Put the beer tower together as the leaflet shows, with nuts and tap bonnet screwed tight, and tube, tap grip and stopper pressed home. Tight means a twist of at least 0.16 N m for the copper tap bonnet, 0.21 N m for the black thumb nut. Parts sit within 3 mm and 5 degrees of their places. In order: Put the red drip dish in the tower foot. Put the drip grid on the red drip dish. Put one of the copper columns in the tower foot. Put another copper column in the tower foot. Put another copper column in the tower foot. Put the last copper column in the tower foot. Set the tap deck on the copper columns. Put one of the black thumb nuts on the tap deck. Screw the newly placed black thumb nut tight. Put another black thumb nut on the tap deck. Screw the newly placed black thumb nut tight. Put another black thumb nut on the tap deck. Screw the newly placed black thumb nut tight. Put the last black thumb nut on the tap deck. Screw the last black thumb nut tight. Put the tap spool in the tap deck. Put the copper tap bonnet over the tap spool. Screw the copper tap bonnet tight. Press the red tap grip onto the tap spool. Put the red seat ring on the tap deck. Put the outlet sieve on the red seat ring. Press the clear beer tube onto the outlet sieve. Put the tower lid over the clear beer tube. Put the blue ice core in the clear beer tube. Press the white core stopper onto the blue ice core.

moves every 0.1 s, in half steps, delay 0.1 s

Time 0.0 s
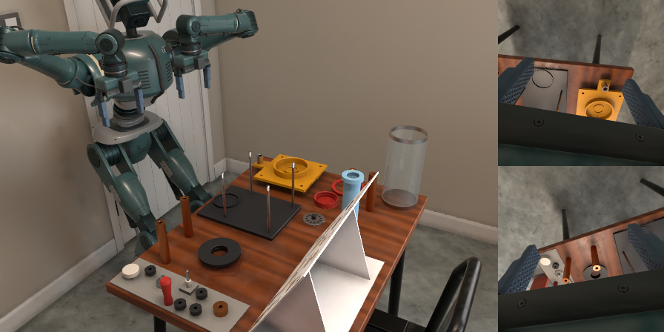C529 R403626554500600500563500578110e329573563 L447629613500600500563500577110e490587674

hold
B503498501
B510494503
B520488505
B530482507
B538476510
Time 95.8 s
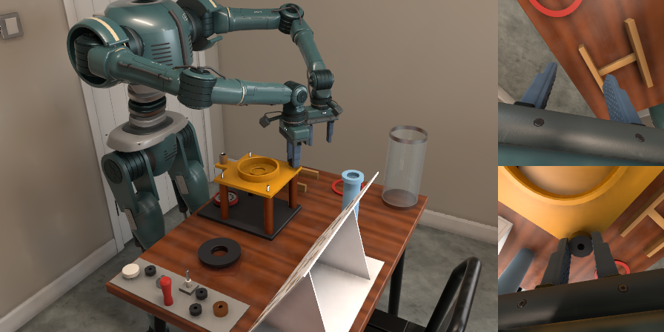C529 R525664549501600499471501596027e463590510 L550671595500600500404500472058e530581659

R500504500500618500500
R500504500500624500500
R500504500500626500500
R500504500500624500500
R500504500500624500500e500498500
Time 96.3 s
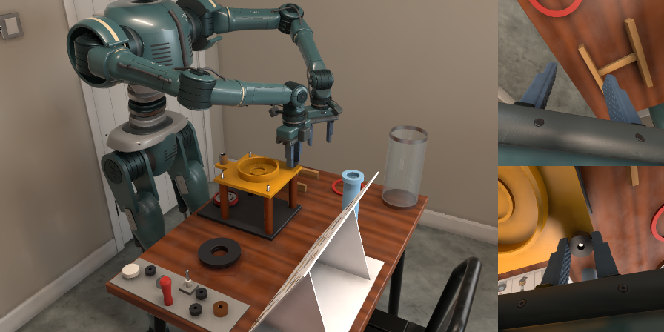C529 R525664549501600500569500573027e463591510 L550670595500600500404500472058e530581659

R500504500500624500500
R500504500500626500500
R500504500500626500500
R500504500500622500500
R500504500500622500500
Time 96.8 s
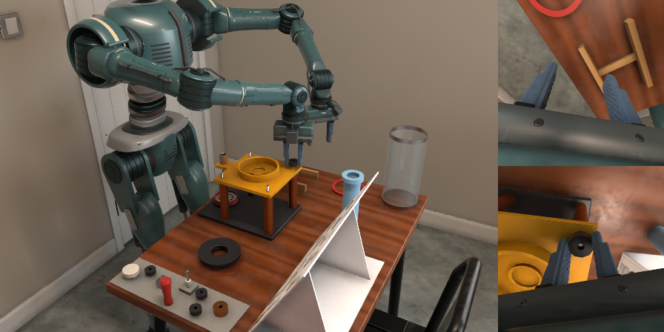C529 R524664549501600499595499470027e463591510 L550670595500600500404500472058e530581659

R502504499500624500500
R502504499500626500500
R502504499500626500500
R502504499500624500500
R502504499500624500500
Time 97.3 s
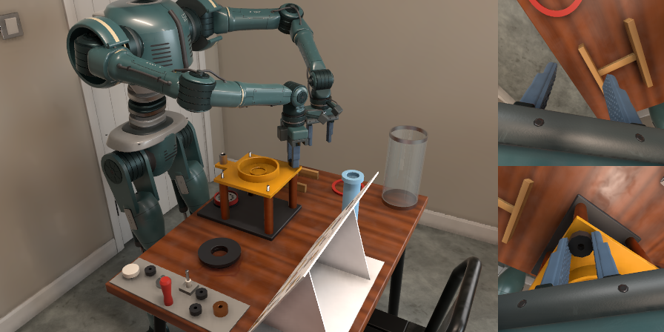C529 R524664549501600500516499401027e462593510 L550670595500600500404500472058e530581659

R502504499500624500500
R502504499500624500500
R501504497500626500500
R501504497500624500500
R501504497500624500500
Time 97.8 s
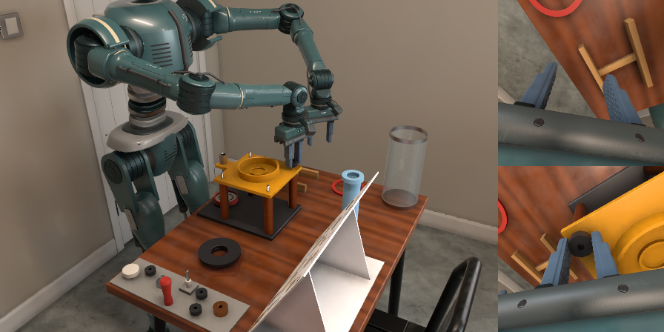C529 R525664550501600500418501443027e462594510 L550670595500600500404500472058e530581659

R501504497500624500500
R499504498500624500500
R499504498500624500500
R499504498500618500500
R499504498500574500500
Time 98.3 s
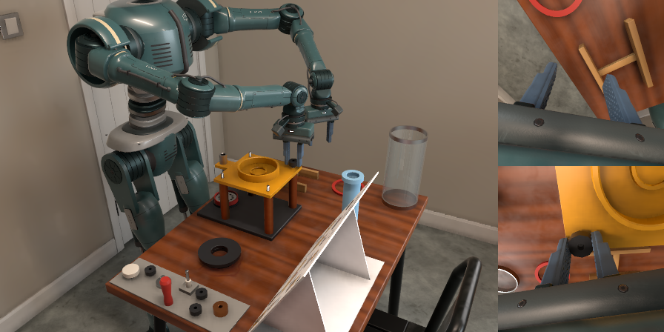C529 R525664550501600500417501556027e461596510 L550671595500600500404500472058e530581659

R499504498500530500500
hold
hold
R499504498500500500512
hold
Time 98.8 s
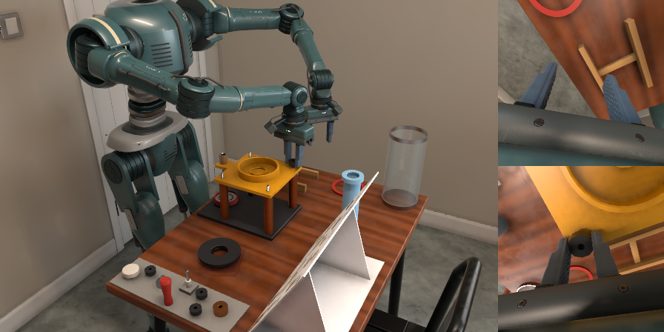C529 R525664550501600500425501566029e461597510 L550671595500600500404500472058e530581659

hold
hold
R500498500500492500500
R500498500500450500500
R502500499500406500500
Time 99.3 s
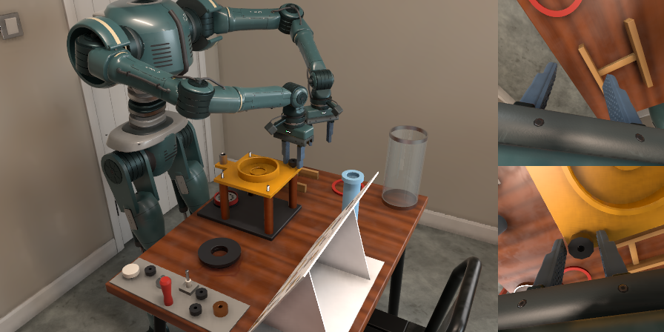C529 R524664549501600500417501555039e461596510 L550670595500600500404500472058e530581659

R501500502500380500500
R501500502500376500500
R500498500499376498500
R499498498500378500500
R500500500500376500500
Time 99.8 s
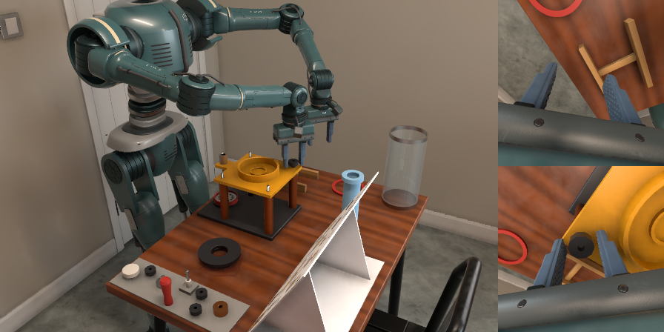C529 R524664549501600500413501450039e462594510 L550670595500600500404500472058e530581659

R501500502500376500500
R500500500500376500500
R500500500500378500500
R500500500500376500500
R500500500500376500500
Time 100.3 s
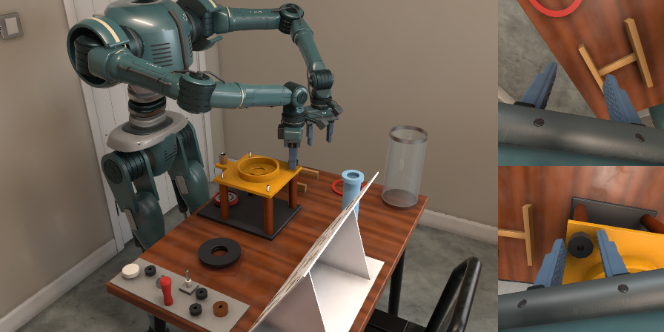C529 R525664549501600499507499400039e462593510 L550671595500600500404500472058e530581659

R500500500500376500500
R500500500500378500500
R500498500500376500500
R500498500500376500500
R500500500500376500500
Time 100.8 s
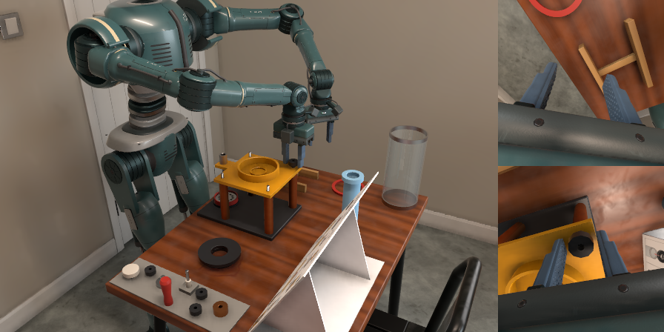C529 R524664549501600499588499453039e462592510 L550671595500600500404500472058e530581659

R500502500500378500500
R500500500500378500500
R500500500500378500500
R502500499500378500500
R502500499500384500486
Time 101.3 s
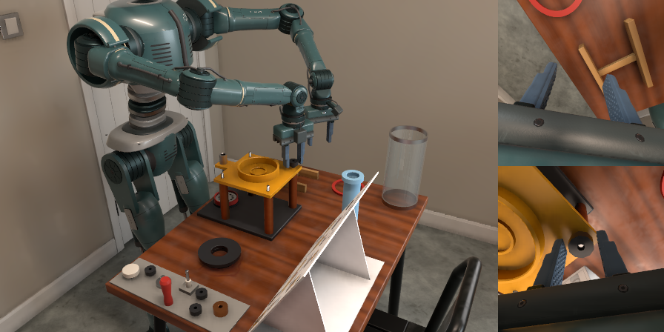C529 R525664549502600500574499567039e463591510 L550671595500600500404500472058e530581659

R500498500500426500500
hold
R500500500498494501500
R500500500498508501500
R500500500500550500496
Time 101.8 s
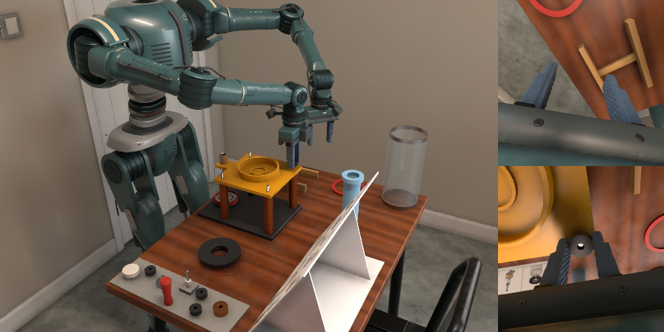C529 R525664549501600499550500587029e463591511 L550670595500600500404500472058e530581659

R500500500500596500500
R500500500500618500500
R500500500500624500500
R500500500500624500500
R500500500500624500500
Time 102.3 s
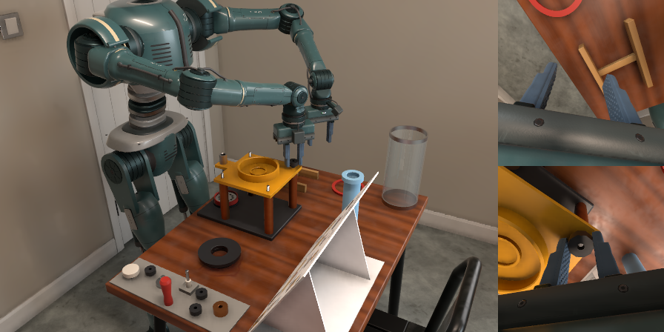C529 R524664549501600499600499505029e463591510 L550671595500600500404500472058e530581659

R500500500500624500500
R501500502500626500500
R501500502500624500500
R501500502500622500500
R502500499500624500500
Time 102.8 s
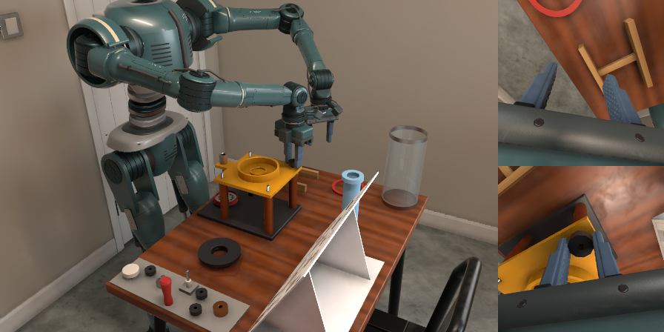C529 R524664549501600499558499418029e462592510 L550670595500600500404500472058e530581659

R502500499500624500500
R502500499499624498500
R502500499499624498500
R502500499500624500500
R502500499500624500500
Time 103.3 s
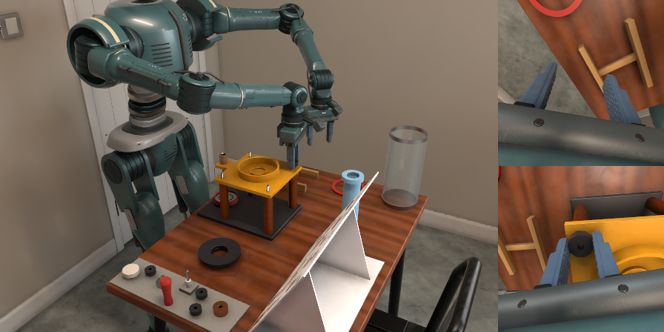C529 R524664550501600500452500412029e462594510 L550671595500600500404500472058e530581659

R502500499500624500500
R501500497500624500500
R501500497500624500500
R501500497500624500500
R501500497498624501500
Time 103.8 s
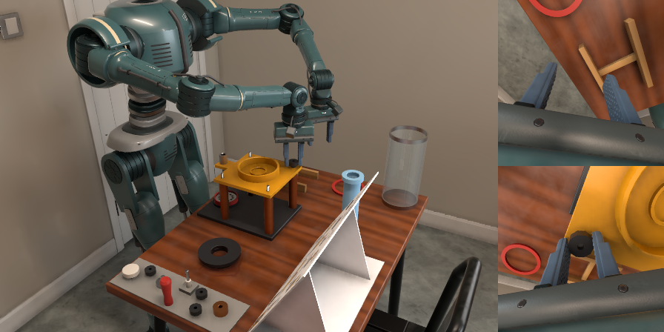C529 R525664550501600500401501516029e461596510 L550671595500600500404500472058e530581659

R501500497498616501500
R499500498500574500500
R499500498500530500500
hold
hold
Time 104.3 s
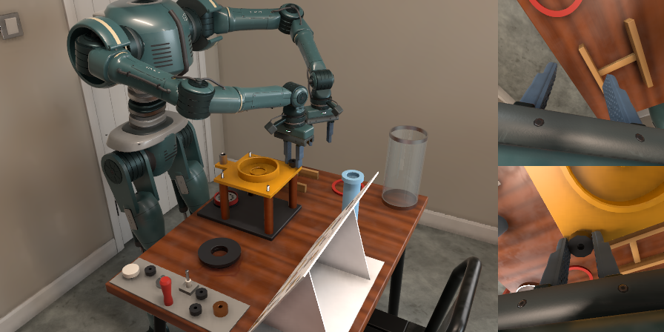C529 R525664550501600500425501567028e461597510 L550671595500600500404500472058e530581659

R499500498500498500511
hold
hold
hold
R500500500500492500500
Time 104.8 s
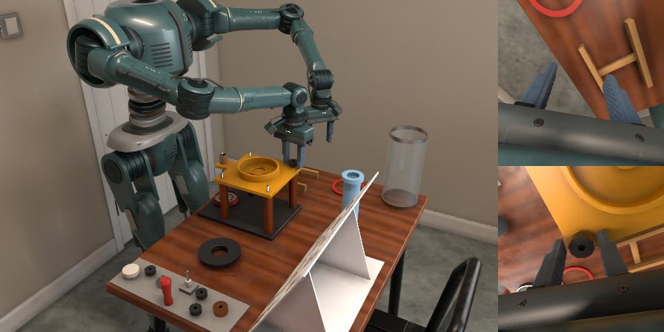C529 R525664549501600500425501566039e461597510 L550671595500600500404500472058e530581659

R500500500500450500500
R500500500500406500500
R500500500500382500500
R501500502500378500500
R501500502500376500500
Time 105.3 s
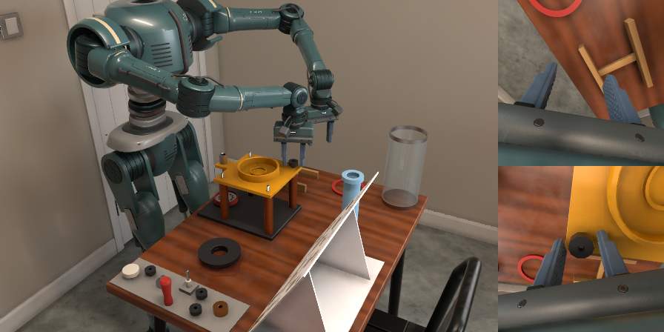C529 R525664549501600500400501505040e461596510 L550671595500600500404500472058e530581659

R500500500500374500500
R500500500500376500500
R500500500500378500500
R500500500499376498500
R500500500500376500500
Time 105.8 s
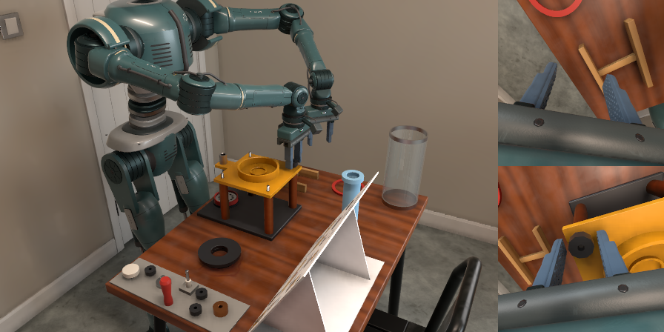C529 R525664549501600499463500407040e462594510 L550671595500600500404500472058e530581659

R500500500500378500500
R500500500500376500500
R500500500500376500500
R499498498500376500500
R500498500500378500500
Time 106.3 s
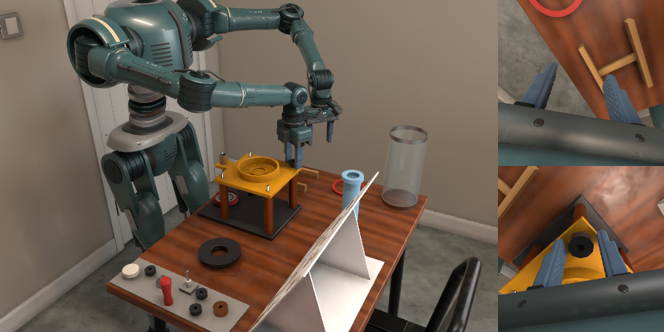C529 R525664549501600499567499426040e462592510 L550671595500600500404500472058e530581659

R500500500500378500500
R501500502500376500500
R500500500500376500500
R500500500501378502500
R500500500501378502500
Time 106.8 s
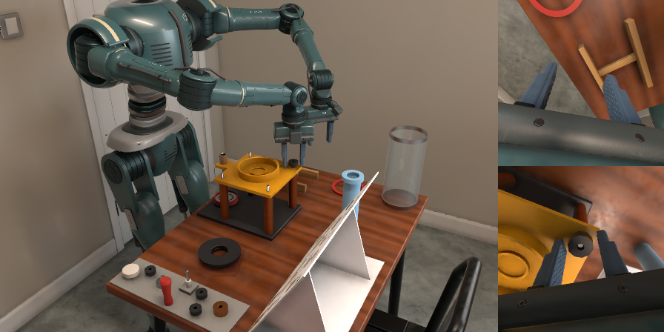C529 R525664549501600500598499517040e463591510 L550671595500600500404500472058e530581659

R500500500500376500500
R500500500499376498500
R499500498500376500500
R500500500500384500486
R502500499500426500500
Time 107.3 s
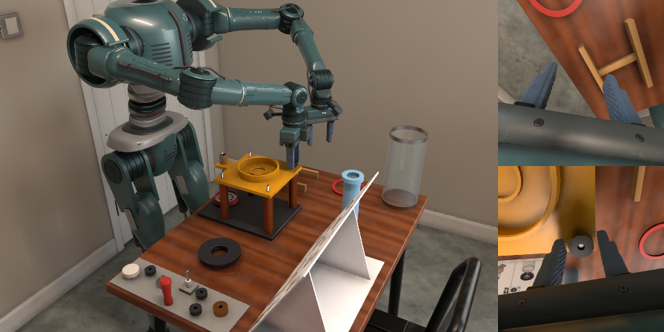C529 R524664549501600500518500598039e463591510 L550671595500600500404500472058e530581659

R500500500500472500500
R500500500
R500500500500508500500
R500500500500550500500
R500500500500596500497
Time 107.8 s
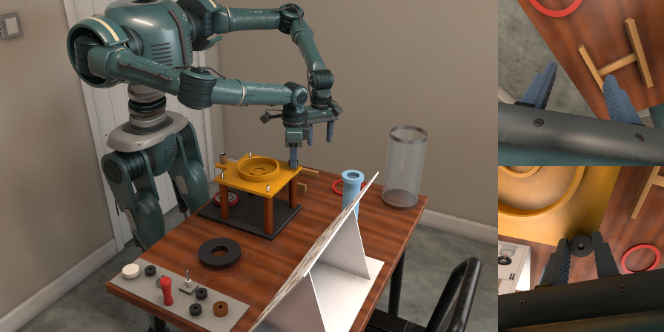C529 R525664549501600500511500599028e463591510 L550671595500600500404500472058e530581659

R500500500500620500500
R500500500500622500500
R500500500500624500500
R500500500500622500500
R500500500500626500500
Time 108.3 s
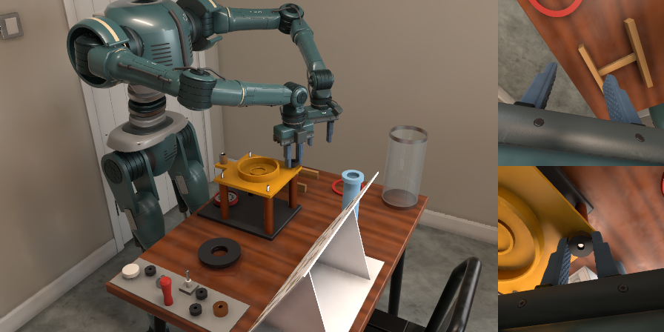C529 R525664549501600499592499538027e463591510 L550671595500600500404500472058e530581659

R500500500500626500500
R500500500500624500500
R500500500500624500500
R500500500500624500500
R500500500500622500500
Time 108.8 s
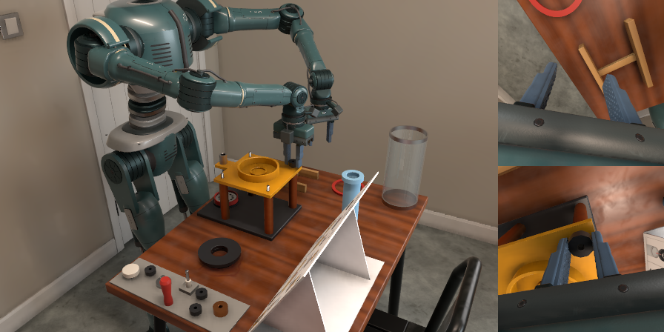C529 R524664549501600499566499425027e462593510 L550671595500600500404500472058e530581659

R500500500500622500500
R502500499500624500500
R502500499500624500500
R502500499500626500500
R502500499500624500500
